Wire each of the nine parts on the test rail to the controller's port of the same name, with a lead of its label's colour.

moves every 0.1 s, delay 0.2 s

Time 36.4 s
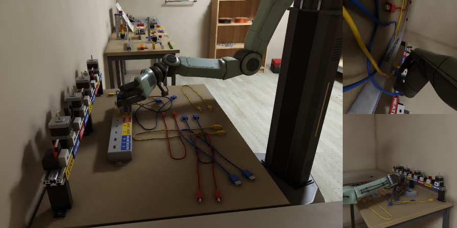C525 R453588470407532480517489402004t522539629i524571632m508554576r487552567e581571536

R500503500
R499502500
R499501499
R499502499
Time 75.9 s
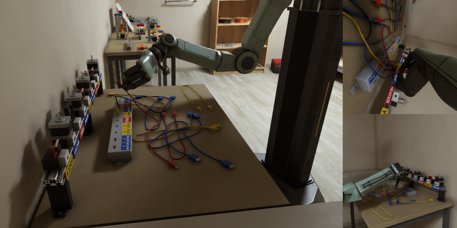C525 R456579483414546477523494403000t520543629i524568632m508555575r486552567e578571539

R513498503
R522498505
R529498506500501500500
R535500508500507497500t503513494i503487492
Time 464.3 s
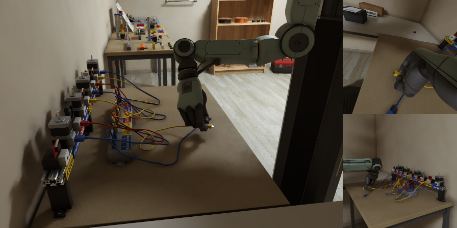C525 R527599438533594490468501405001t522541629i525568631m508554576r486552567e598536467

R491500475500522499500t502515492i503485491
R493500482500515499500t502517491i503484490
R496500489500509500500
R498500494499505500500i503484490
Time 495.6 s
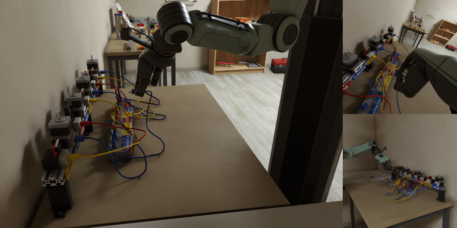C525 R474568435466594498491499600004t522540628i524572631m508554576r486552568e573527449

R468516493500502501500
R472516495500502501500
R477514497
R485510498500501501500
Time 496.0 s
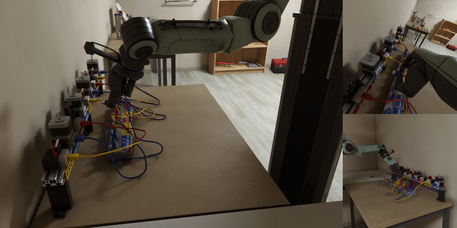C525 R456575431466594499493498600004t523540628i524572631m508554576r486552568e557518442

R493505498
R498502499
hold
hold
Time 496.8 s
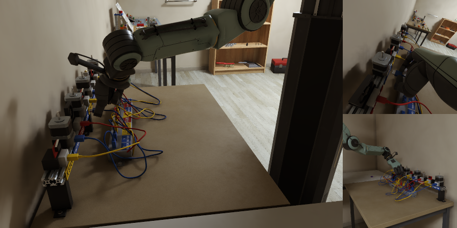C525 R448580430465594500495498600004t523540628i524572631m508554576r486552568e549511439

hold
R496500500501500498500
R492500499502500496500
R492499499502500497500
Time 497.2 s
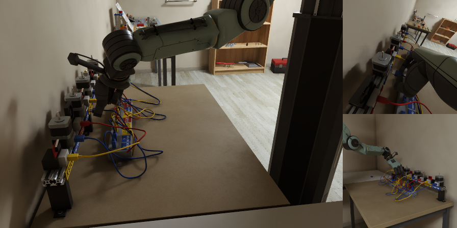C525 R448580430465594500495498600004t523540628i524572631m508554576r486552568e549511439

R495499500
R498499500
R499500500
R498501500
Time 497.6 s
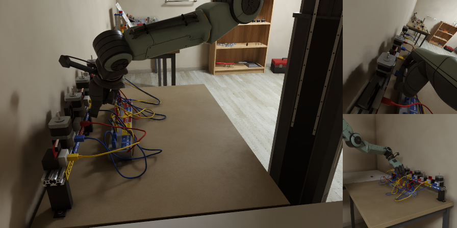C525 R445580429468595502494496600004t523540628i524572631m508554576r486552568e543506436

hold
R498501501
R498501501
hold
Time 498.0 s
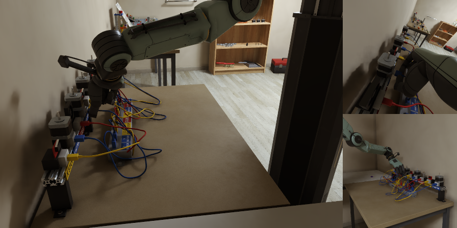C525 R445580429468595502494496600004t522540628i524572631m508554576r486552568e542505436

R497500500
R496500500
R495500500
hold
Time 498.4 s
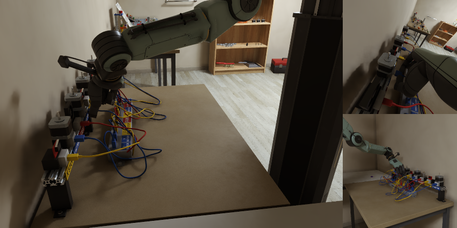C525 R445580429468595502494496600004t522540628i524572631m508554576r486552568e542505436

R497500499
hold
hold
R498500500
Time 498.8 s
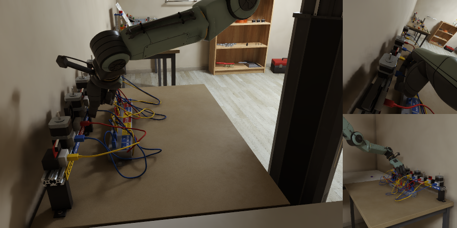C525 R444580429468595502495496600004t521540628i524572631m508554576r486552568e541504436

hold
hold
hold
hold
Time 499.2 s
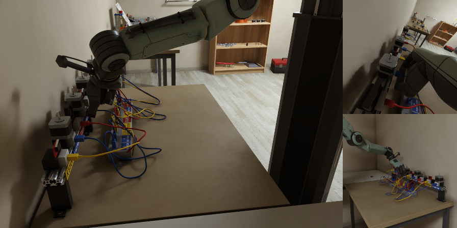C525 R444580429468595502494496600004t521540628i524572631m508554576r486552568e541504436

hold
R497500499
R495500499
R494499498
R493499498
R492499497
R493499498
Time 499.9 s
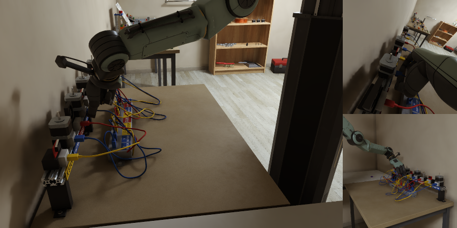C525 R444580429468595502495496600003t521541628i524572631m508554576r486552568e540503435

hold
R495499499t506521489i505478485
hold
hold
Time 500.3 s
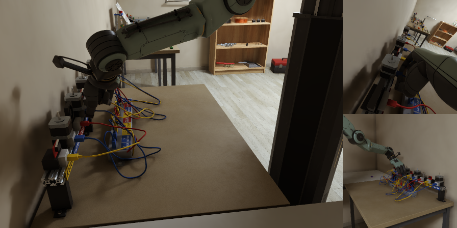C525 R443580429468595502495496600004t521540628i524572631m508554576r486552568e539501434

R498499500t503511496i502488494
R501500500t499500500i500499500
Rt500499500i500501500
R501500501500500499500
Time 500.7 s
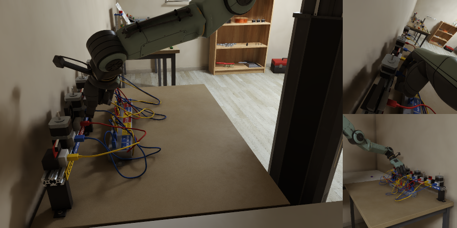C525 R443580429468595502495496600004t521540628i524572631m508554576r486552568e539502435

R502500501t500499500i500501500
R502500500t500499500i500501500
R503498500t500496500i500504500
R504493500
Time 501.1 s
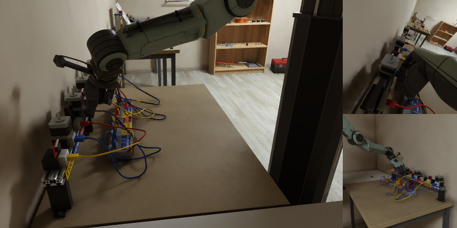C525 R443580429469595502495496600006t521538628i524574631m508554576r486552568e540503435

R506486500t500498500m500499503r500499503
R508480500t501500500m500498508r500499506
R509472500i499500499m500498509r500499506
R508467500m500500507r500499506
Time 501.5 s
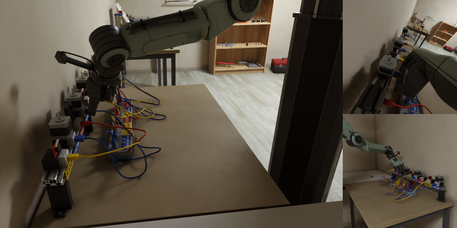C525 R445576429469595502494496600011t520535628i524577631m508554576r486551568e543506436

R505474499m500501506r500499505
R502485499t501500501r500499505
R501493500r500499503
R501497500
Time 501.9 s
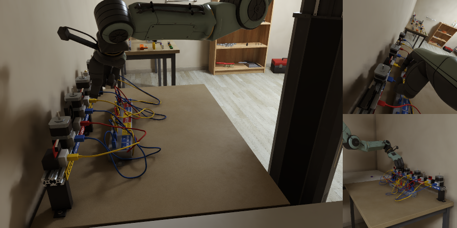C525 R448564429469595502494496600010t521536628i523577631m508552587r487549577e548510438

Rm500500501
R500499500
hold
hold
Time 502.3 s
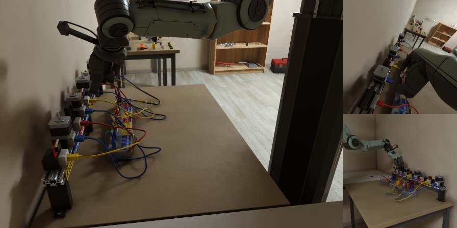C525 R449562429469595502494496600010t522535629i523577631m508552589r487548580e548511438

R505498502t500498500i500502500
R512494506t500494500i499505500
R520492512t500491500i499508500
R526491519t500490500i499510500
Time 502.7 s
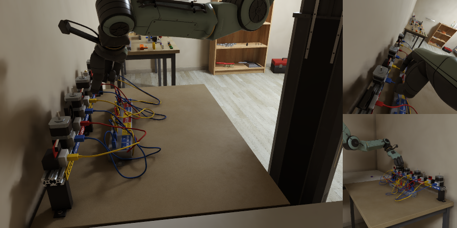C525 R450561430469595502494496600012t522534629i523579631m508553590r487548580e549511438

R533494528t498490505i498510505
R537497535t496490510i497509509
R540498540i498506508
R541499542t497497504
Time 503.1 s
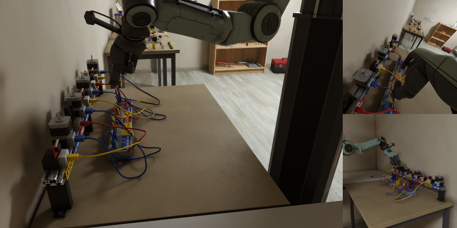C525 R462558439469595502494496600031t521522632i521591634m508553590r487548580e560520445

R540500541
R538500538t499500500
R531500532t502500500
R524500525
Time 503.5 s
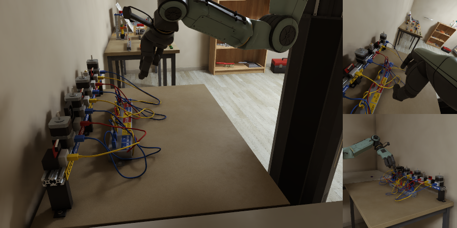C525 R480557457469595501494497600038t518517639i520595640m508553590r487548580e578529457

R515500516
R508501508
hold
R501500501
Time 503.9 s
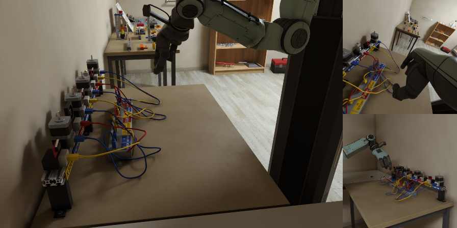C525 R489557467469595501494496600038t520517639i520595640m508553590r487548580e589533463

R500500501
hold
hold
hold
hold
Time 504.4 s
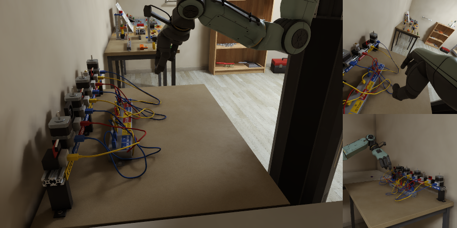C525 R490557468469595502494496600038t520517639i520595640m508553590r487548580e590533463

hold
hold
hold
hold
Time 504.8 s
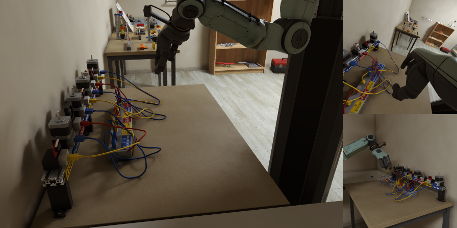C525 R490557467469595502494496600038t520517639i520595640m508553590r487548580e590533463

hold
hold
hold
hold
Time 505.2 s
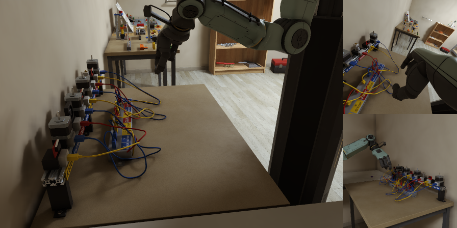C525 R490557467469595502494496600038t520517639i520595640m508553590r487548580e590533463

done
